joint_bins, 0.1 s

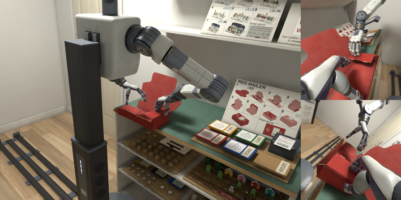R joints 38 52 -82 108 -93 32 125, 347 -93 949, 1 17 -99, 1 99 17, 47, tips 15 16 124, 21 78 125, 4 78 125, -13 79 121, -28 80 109. L joints 74 48 -141 125 -43 -31 128, 296 79 982, -9 -38 -92, -72 66 -20, 96, tips 15 12 123, 21 -105 124, 4 -106 125, -13 -107 122, -28 -104 102. Torso joints 924. Base. Camera -675 -896 1590, 69 60 -40, 67 -74 4

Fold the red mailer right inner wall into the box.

128 128 128 128 128 128 128 115 128 128 128 128 128 128 128 128 128 128 128 128 128 128 128 120 127 133 132 140 113 123 255 128 128 128 128 128 128 128 128 128 128 128 128 128 128 128 128 128 128 128
